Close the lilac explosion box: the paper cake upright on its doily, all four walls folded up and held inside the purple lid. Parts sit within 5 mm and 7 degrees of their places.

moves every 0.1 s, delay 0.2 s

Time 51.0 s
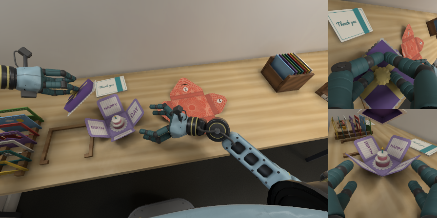C554 R489619320407524526527500596084t519450631i519550631m481550631r481450631e593612251 L426594340565562544575437478000t519509628i519495627m481480631r481519631e381579243 E489554

R502516497 L500525500
R499520498 L500531499
R494522500e490507497 L501533499
R492522501 L502532499
R489519502 L504528498
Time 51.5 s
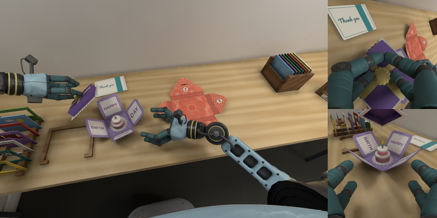C554 R489624319407524527528500596084t519450631i519550631m481550631r481450631e593612249 L426602341565562544575437478000t519509628i519495627m481480631r481519631e381581242 E489554

R489516503 L505523498
R488511503 L507515497
R487507503 L508509497
R486504503 L511501496500500501500
R484502504 L513496495501500502500
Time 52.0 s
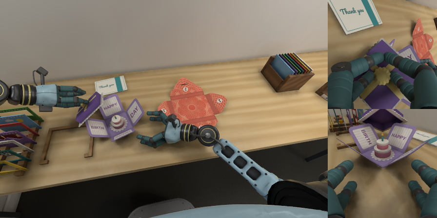C554 R485630321407524527528500596084t519450631i519550631m481550631r481450631e589615249 L427612340565562544574437478000t519509628i519495627m481480631r481519631e383585240 E489554

R483500505 L516491495501500504500
R481499505 L518488494502500507500
R481499505 L521486493503500509500
R481499505 L523485493503500510500
R482499505 L525485492503500509500
